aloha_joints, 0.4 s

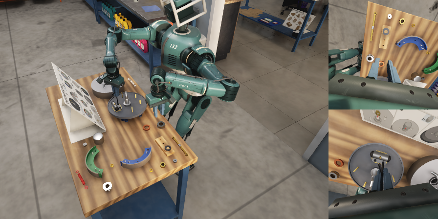R joints 99 6 -96 76 -79 87 -140, 480 30 139, -1 0 -100, 49 -87 -1, 4. L joints 124 75 -109 112 104 -99 127, 383 359 207, -1 -1 -100, 100 1 -1, 22. Torso joints 385. Base. Camera 767 1065 947, -38 -64 -67, -87 50 1
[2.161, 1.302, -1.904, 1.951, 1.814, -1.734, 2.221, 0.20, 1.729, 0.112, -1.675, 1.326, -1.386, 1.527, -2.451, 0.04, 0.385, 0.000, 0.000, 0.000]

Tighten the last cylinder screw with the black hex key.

[2.161, 1.301, -1.904, 1.950, 1.814, -1.734, 2.221, 0.20, 1.746, 0.107, -1.705, 1.326, -1.360, 1.504, -1.692, 0.00, 0.385, 0.000, 0.000, 0.000]
